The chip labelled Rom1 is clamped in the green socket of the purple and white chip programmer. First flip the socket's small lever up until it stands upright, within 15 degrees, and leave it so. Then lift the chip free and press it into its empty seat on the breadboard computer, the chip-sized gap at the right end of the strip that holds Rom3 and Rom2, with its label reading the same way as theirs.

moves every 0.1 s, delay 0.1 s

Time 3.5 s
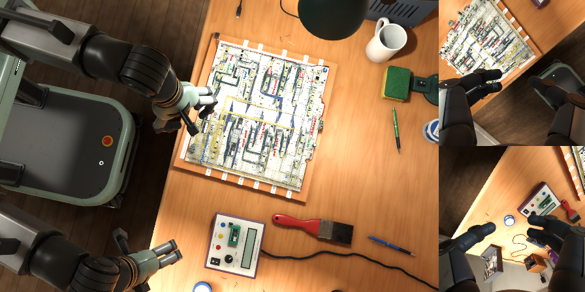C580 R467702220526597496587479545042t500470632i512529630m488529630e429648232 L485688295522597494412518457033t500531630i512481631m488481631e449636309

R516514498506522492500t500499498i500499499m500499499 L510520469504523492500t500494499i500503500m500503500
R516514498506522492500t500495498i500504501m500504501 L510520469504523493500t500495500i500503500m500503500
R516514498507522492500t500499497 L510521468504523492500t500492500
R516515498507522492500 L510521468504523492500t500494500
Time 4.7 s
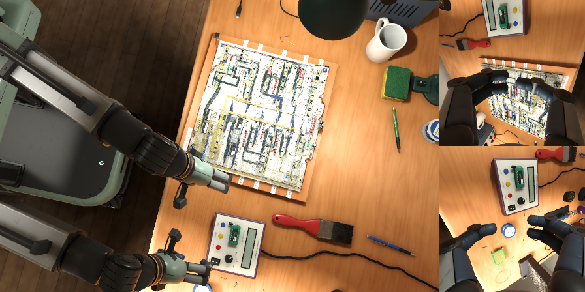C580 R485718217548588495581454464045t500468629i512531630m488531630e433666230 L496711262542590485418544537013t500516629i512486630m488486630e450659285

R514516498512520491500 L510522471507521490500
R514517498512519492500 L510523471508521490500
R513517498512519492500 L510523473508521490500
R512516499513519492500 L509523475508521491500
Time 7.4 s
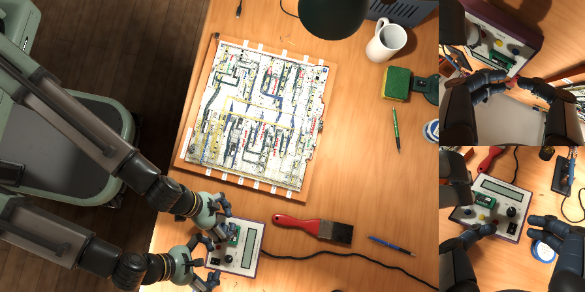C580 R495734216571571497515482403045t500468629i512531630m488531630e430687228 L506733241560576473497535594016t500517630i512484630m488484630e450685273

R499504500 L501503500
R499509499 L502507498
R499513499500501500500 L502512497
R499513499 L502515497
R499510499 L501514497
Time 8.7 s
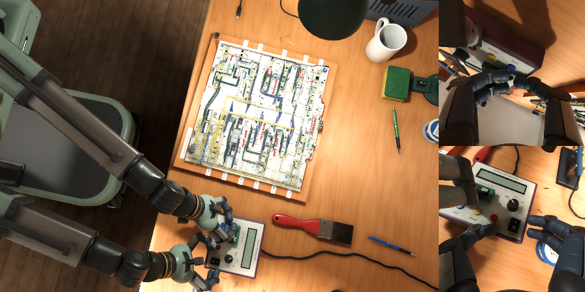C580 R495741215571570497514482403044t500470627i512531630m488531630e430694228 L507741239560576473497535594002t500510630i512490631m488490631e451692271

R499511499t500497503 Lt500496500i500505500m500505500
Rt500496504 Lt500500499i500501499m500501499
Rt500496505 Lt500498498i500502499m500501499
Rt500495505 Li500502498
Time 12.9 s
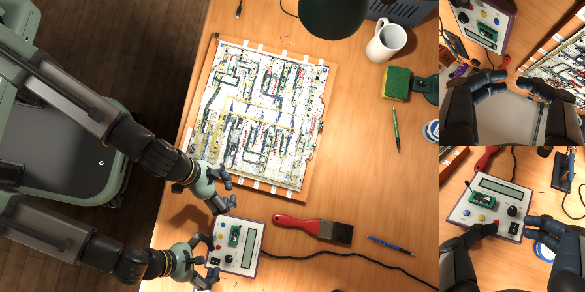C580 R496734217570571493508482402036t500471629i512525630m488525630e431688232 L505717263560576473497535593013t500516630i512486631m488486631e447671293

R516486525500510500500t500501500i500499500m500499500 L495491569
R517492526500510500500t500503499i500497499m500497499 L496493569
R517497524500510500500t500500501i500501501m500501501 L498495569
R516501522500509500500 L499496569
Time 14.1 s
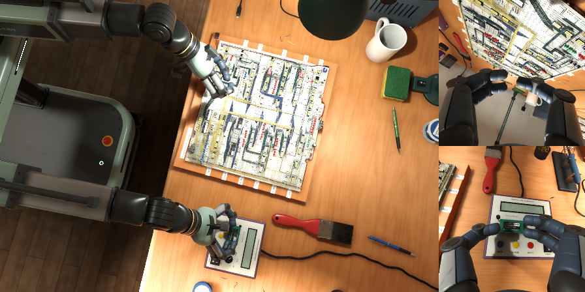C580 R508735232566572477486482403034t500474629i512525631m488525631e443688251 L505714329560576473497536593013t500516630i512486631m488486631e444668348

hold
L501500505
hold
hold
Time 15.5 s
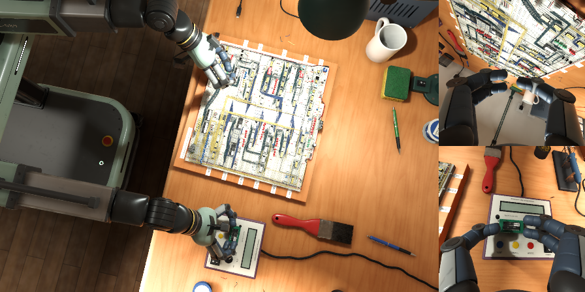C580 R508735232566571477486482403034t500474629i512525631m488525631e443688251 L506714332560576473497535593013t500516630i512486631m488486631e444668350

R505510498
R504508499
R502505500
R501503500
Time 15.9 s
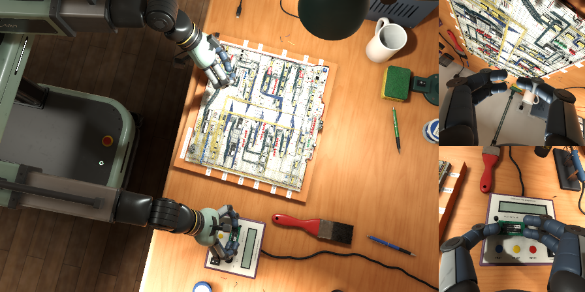C580 R509738231566571477485482403034t500474629i512525631m488525631e445691251 L506714332560576473497535593013t500516630i512486631m488486631e444668350

hold
hold
Rt500505500i500495500m500495500
hold
Ri500495500m500495500
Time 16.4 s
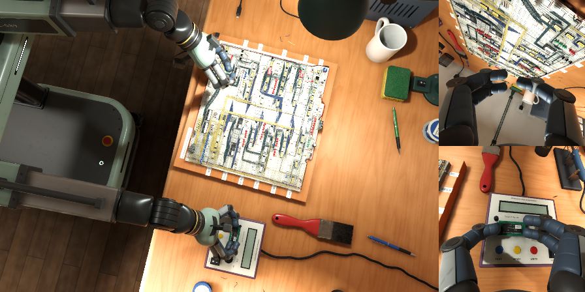C580 R510739231566571477485482403029t500476629i512523631m488523631e445691251 L506714332560576473497535593013t500516630i512486631m488486631e444668350

Rt500503500i500495500m500495500
Ri500496500m500495500
Rt500498500i500500499m500499500
Rt500500499i500499499m500498499
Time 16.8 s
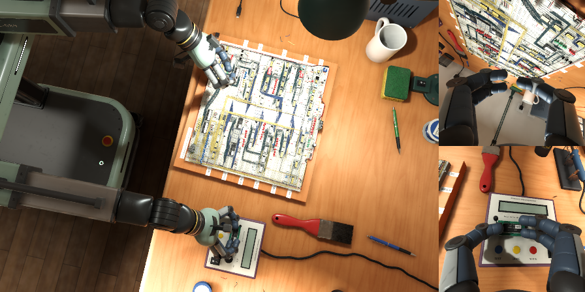C580 R509738231566571477485482403023t500479630i512517631m488521631e445691251 L506714332560576473497535593013t500516630i512486631m488486631e444668350

Rt500502498i500499499m500497498
Rt500504498i500497499m500495498
Rm500495499
hold
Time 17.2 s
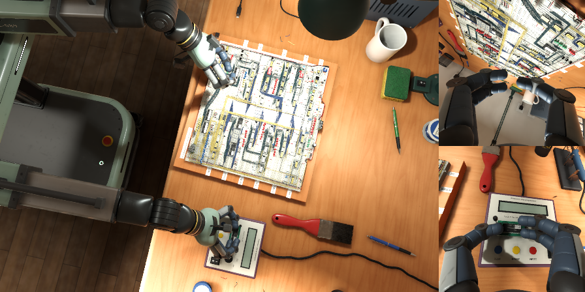C580 R510739231566571477485482403023t500478629i512516629m488520630e445691251 L506714332560576473497535593013t500516630i512486631m488486631e444668350

R499498500
R499497500i500499500
R499494500t500504499
R498491501t500503499
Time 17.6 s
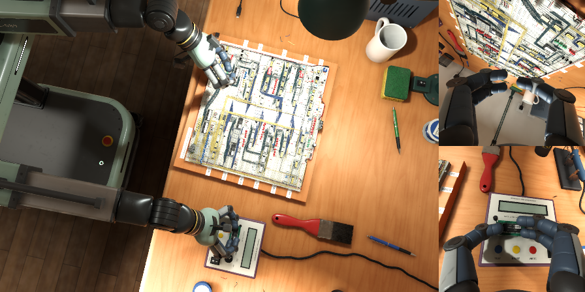C580 R509738232566571477485482403022t500478629i512515629m488520631e445691251 L506714332560576473497535593013t500516630i512486631m488486631e444668350

R496490501t500502500i500501501m500496499
R495490501m500496498
R497492501
Rt500502499
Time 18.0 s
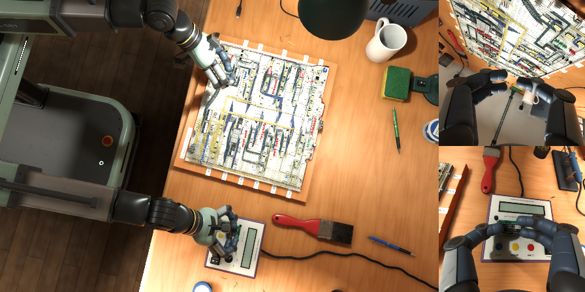C580 R508735232566571477485482403022t500478630i512515630m488520631e443688251 L506714332560576473497535593013t500516630i512486631m488486631e444668350

hold
hold
R498496500
R496491502
R494486511
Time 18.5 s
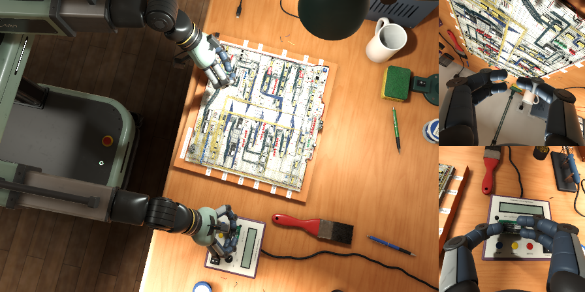C580 R508734232566571477485482403022t500478630i512515630m488520631e443687251 L506714332560576473497535593013t500516630i512486631m488486631e444668350

R493483522
R495485538
R497489551
R499494561
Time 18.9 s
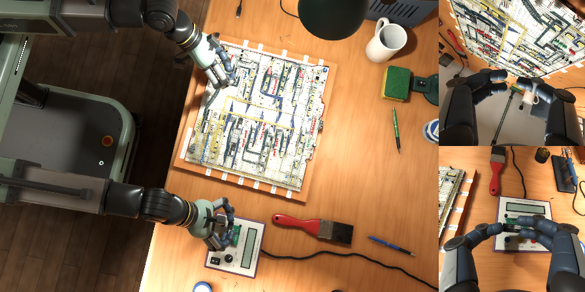C580 R506729241566571477485482403022t500478630i512515630m488520631e441683261 L506714332560576473497535593013t500516630i512486631m488486631e444668350

R500498565
R501500563
R501503559
R502506552
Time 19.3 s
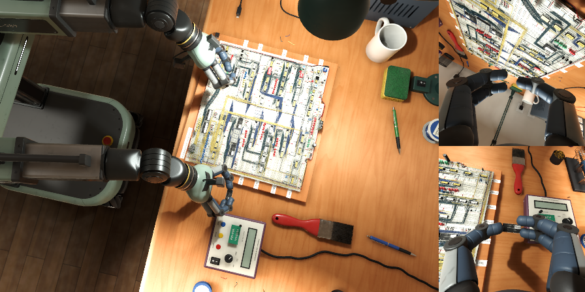C580 R506729262566571477485482403022t500478630i512515630m488520631e440683278 L506714332560576473497535593013t500516630i512486631m488486631e444668350

R501510545
R501516535
R501520525500499500500
R501521514
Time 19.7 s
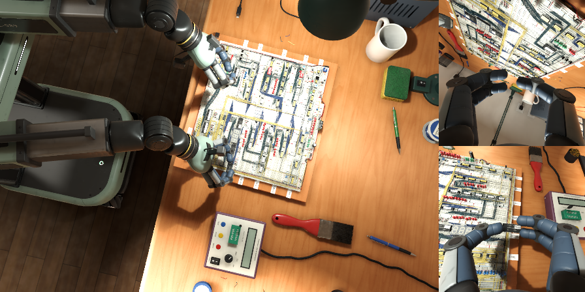C580 R506733277566571477485482403022t500478630i512515630m488520631e441687289 L506714332560576473497535593013t500516630i512486631m488486631e444668350

R500519507
R499514502
R500509500
hold
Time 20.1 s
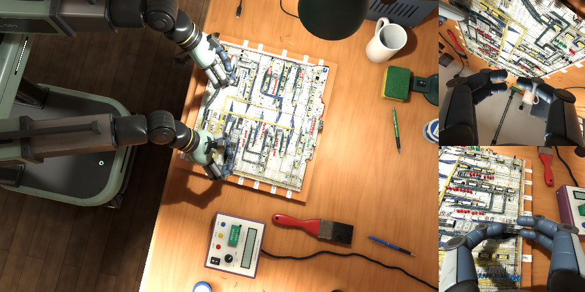C580 R506739280567571477486482403022t500478630i512515630m488520631e441692291 L506714332560576473497535593013t500516630i512486631m488486631e444668350

hold
hold
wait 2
R499501500
R498503500
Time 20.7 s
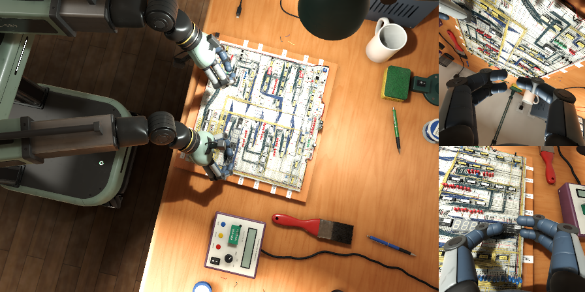C580 R506740280567571477486482403022t500478630i512515630m488520631e441692291 L506714332560576473497535593013t500516630i512486631m488486631e444668350

R498504500
R499503500
R500503500
R500503500
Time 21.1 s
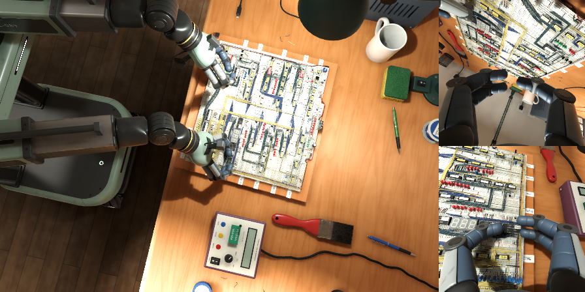C580 R506742280567571477486482403022t500478630i512515630m488520631e441693291 L506714332560576473497535593013t500516630i512486631m488486631e444668350

hold
R500501500
hold
hold
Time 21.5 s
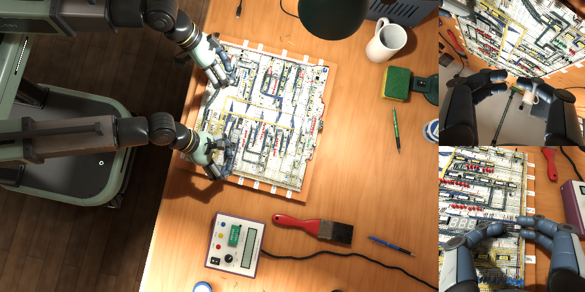C580 R506742280567571477486482403022t500478630i512515630m488520631e441694291 L506714332560576473497535593013t500516630i512486631m488486631e444668350

R500500499
Rm500498500
Rt500501500m500499500
Rt500499500i500501500m500501500
Rt500496500i500504500m500503500
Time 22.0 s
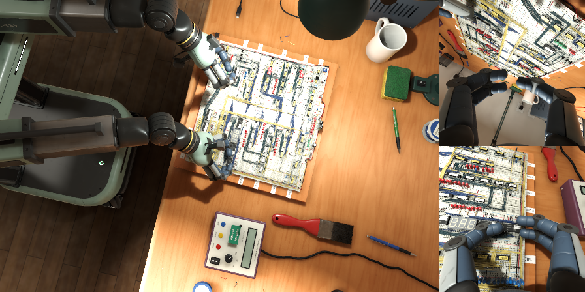C580 R506742280567571477486482403022t500478630i512515630m488520631e441694291 L506714332560576473497535593013t500516630i512486631m488486631e444668350

Rt500495500i500505500m500505500
Rm500503500
hold
Rt500497501
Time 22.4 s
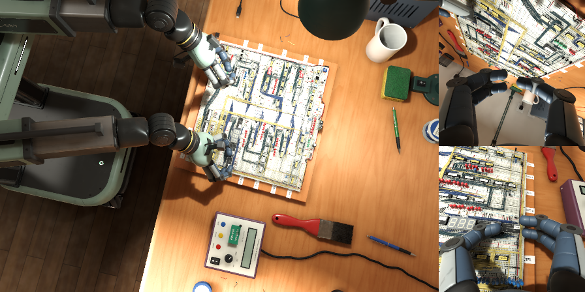C580 R506742280567571477486482403030t500475629i512520630m488523631e441694290 L506714332560576473497535593013t500516630i512486631m488486631e444668350

Rt500497501
Rt500497501
Rt500497501
hold
R500499501t500497502
R500498501501500500500
R500496501503500500500
R502494502507501501500
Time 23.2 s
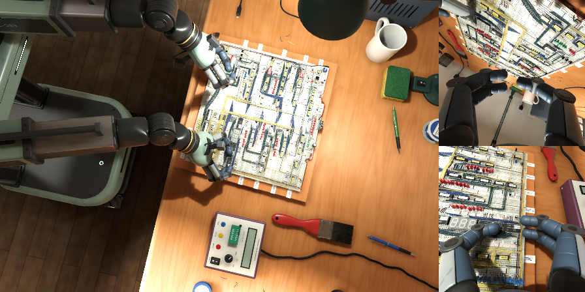C580 R506742280566571478486483402033t500472631i512520630m488523631e441694290 L506714332560576473497535593013t500516630i512486631m488486631e444668350

R504491504510501501500t500501500i500503500
R505490506512501501500t500503499
R505492508512501501500t500504499
R505495507511501501500t500503499
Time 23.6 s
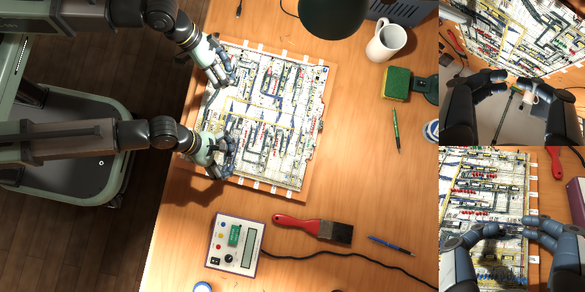C580 R507739282565575487485496401032t500474630i512523630m488523631e443690288 L506714332560576473497535593013t500516630i512486631m488486631e444668350

R505498506509501500500
R503500504507501500500
hold
R500500501
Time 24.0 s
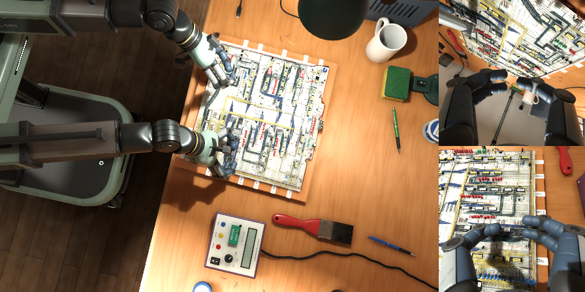C580 R509739284565576493484504401031t500475630i512523630m488523631e444689286 L506714332560576473497535593013t500516630i512486631m488486631e444668350

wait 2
R501502501501500500500
R502504503
R501506502
R500506502
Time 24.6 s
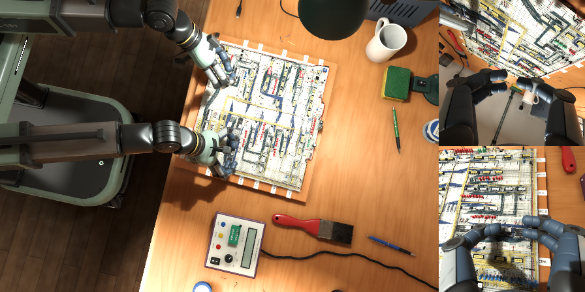C580 R509740285565576493483506402031t500475630i512523630m488523631e445690287 L506714332560576473497535593013t500516630i512486631m488486631e444668350

R500506500
R500507500
R500509500
R499511500
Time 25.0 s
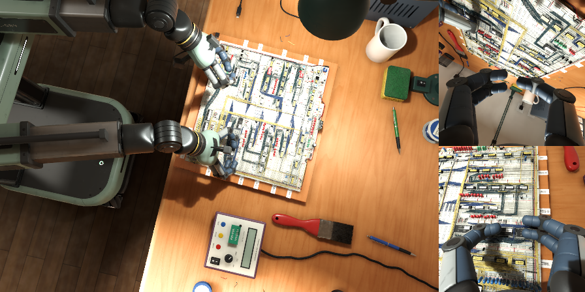C580 R509742285565576493484505401031t500475630i512523630m488523629e445691286 L506714332560576473497535593013t500516630i512486631m488486631e444668350

R499513501
R499514501m500502503
R499514501m500503504
Rm500503505
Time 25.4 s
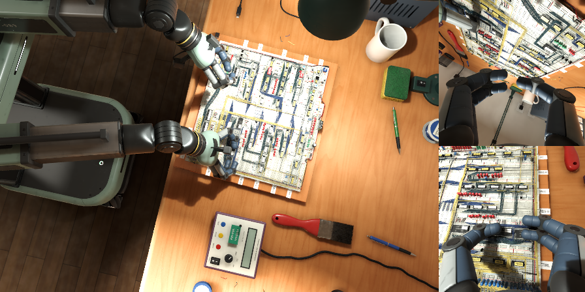C580 R509742284565575493484504401030t500475630i512523630m488522627e445692287 L506713332560576473497535593013t500516630i512486631m488486631e444668350

Rm500504506
Rm500505507 L501500499
Rm500505508
hold
Rm500506509
R499513501
R499508501m500507509
R499503501m500508509
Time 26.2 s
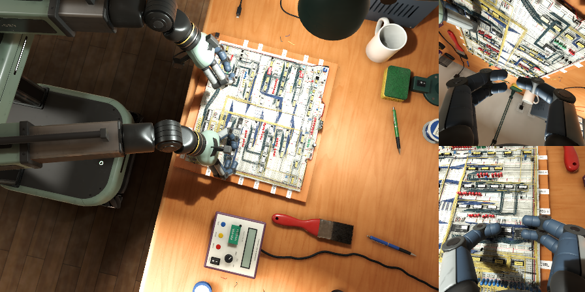C580 R509742285565576492484503401030t500475630i512523630m488521628e445692287 L505713332560576473497535593013t500516630i512486631m488486631e444668350

R500498501
R500493500502500500500t500495500i500506500m500515507 L501500500
R501490499t500489505i500515508m500527511
R500487498t500487507m500528509
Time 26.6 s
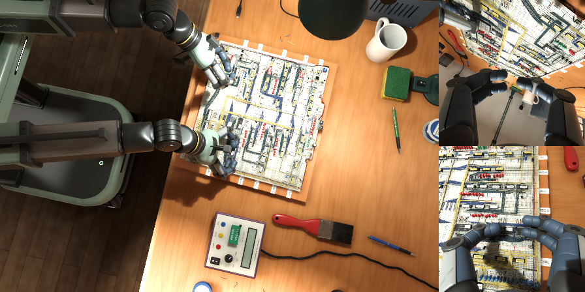C580 R509740285564576493484505401037t500473630i512526631m488529636e445689287 L506714332560576473497535593013t500516630i512486631m488486631e444668350

R498480497m500521505
R495471494m500502499
R490462489m500490496
R484458484m500487496
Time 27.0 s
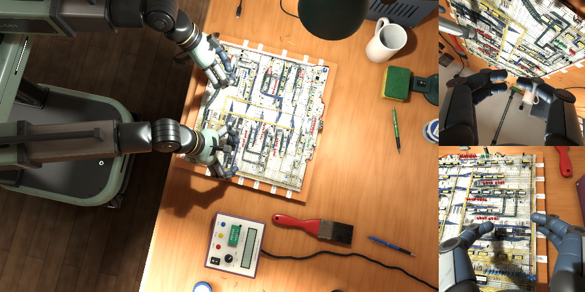C580 R508733284564576494484506401065t500462637i512538638m488549642e443682285 L506714332560576473497535593013t500516630i512486631m488486631e444668350

R478459478
R475463474
R473468472
R473472472
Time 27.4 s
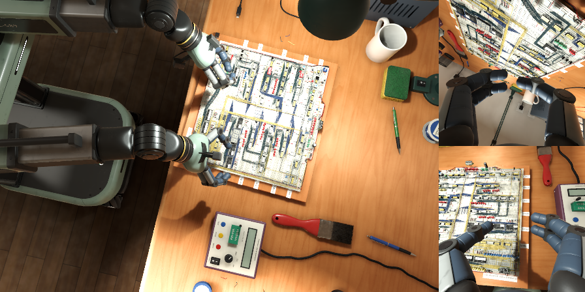C580 R501719276565576494484506401059t500461637i512538638m488539639e435672278 L506714332560576473497535593013t500516630i512486631m488486631e444668350

R475478475
R479483479
R485489485
R490493490
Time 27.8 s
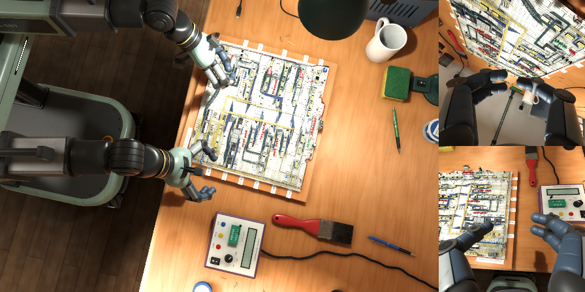C580 R493712268565576494484506401059t500461637i512538638m488538639e428666272 L506714332560576473497535593013t500516630i512486631m488486631e444668350

R495497495
hold
hold
hold
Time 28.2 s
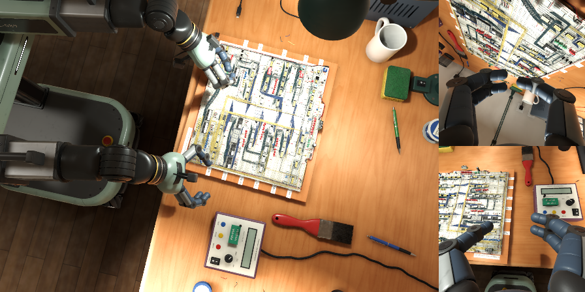C580 R491711266565576494484506401059t500461637i512538638m488538639e427666271 L506714332560576473497535593013t500516630i512486631m488486631e444668350

hold
hold
hold
hold
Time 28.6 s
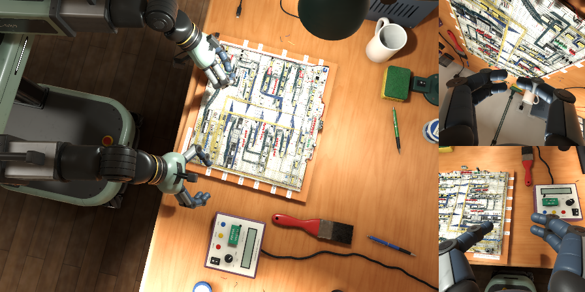C580 R491711266564576494484506401059t500461637i512538638m488538639e427666271 L506714332560576473497535593013t500516630i512486631m488486631e444668350

hold
hold
hold
hold
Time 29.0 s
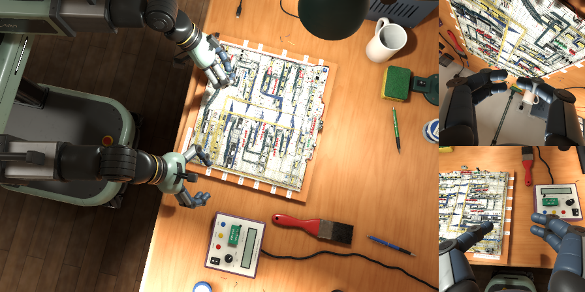C580 R491711266564576494484506401059t500461637i512538638m488538639e427666271 L506714332560576473497535593013t500516630i512486631m488486631e444668350

done
